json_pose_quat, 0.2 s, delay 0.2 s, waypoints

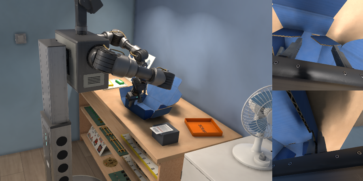R 431 61 844, -2 42 -91, -100 -3 1, 2. L 549 132 890, 3 0 -100, 100 1 3, 81. Base. Camera -500 -1391 1629, 52 77 -36, 84 -54 6
{"right": {"position": [0.431, 0.061, 0.844], "rotation": [0.147, -0.698, 0.682, 0.158], "gripper": 0.002}, "left": {"position": [0.549, 0.132, 0.890], "rotation": [0.011, 0.704, 0.710, 0.010], "gripper": 0.081}, "base": [0.000, 0.000, 0.000]}

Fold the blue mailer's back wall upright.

{"right": {"position": [0.435, 0.061, 0.844], "rotation": [0.155, -0.693, 0.688, 0.153], "gripper": 0.000}, "left": {"position": [0.512, 0.132, 0.876], "rotation": [0.000, 0.707, 0.708, 0.002], "gripper": 0.060}, "base": [0.000, 0.000, -0.001]}
